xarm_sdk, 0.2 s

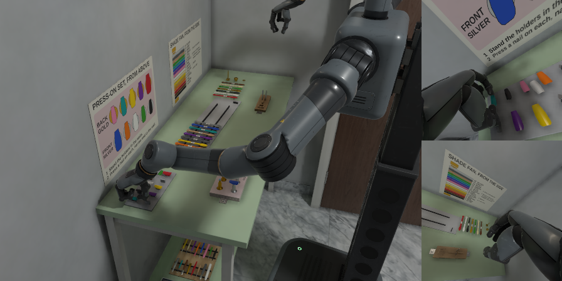R 437 -423 353, -1 0 -100, 97 -25 0, 22, tips 17 28 124, 25 66 125, 6 66 124, -13 40 66. L 605 448 16, -1 0 -100, -94 -34 1, 10, tips 17 -27 107, 25 -63 108, 6 -44 72, -13 -40 64. Base. Camera -5 1107 790, 38 -75 -54, -89 -45 0
right.set_servo_cartesian([436.7, -423.3, 352.8, -179.7, 0.2, 75.4])
right.set_gripper_position(191)
right.move_thumb(16.8, 27.8, 123.6)
right.move_index(25.2, 65.8, 124.7)
right.move_middle(5.6, 65.9, 124.1)
right.move_ring(-13.1, 40.3, 66.3)
left.set_servo_cartesian([604.7, 448.1, 16.2, 179.6, 0.1, -69.8])
left.set_gripper_position(90)
left.move_thumb(17.1, -26.9, 107.4)
left.move_index(25.5, -63.4, 108.2)
left.move_middle(5.6, -43.6, 72.0)
left.move_ring(-13.2, -40.3, 63.8)
base.move(0.0, 0.0, 0.0)

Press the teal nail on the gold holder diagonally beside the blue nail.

right.set_servo_cartesian([436.6, -423.4, 352.7, -179.7, 0.2, 75.4])
right.set_gripper_position(194)
right.move_thumb(17.0, 26.9, 123.6)
right.move_index(25.3, 65.8, 124.7)
right.move_middle(5.6, 66.0, 124.0)
right.move_ring(-13.3, 40.3, 66.4)
left.set_servo_cartesian([604.8, 448.1, 28.0, 179.6, 0.1, -69.8])
left.set_gripper_position(80)
left.move_thumb(17.3, -27.2, 107.1)
left.move_index(25.5, -62.0, 108.3)
left.move_middle(5.6, -43.6, 71.9)
left.move_ring(-13.1, -40.3, 63.7)
base.move(0.1, 0.0, 0.0)
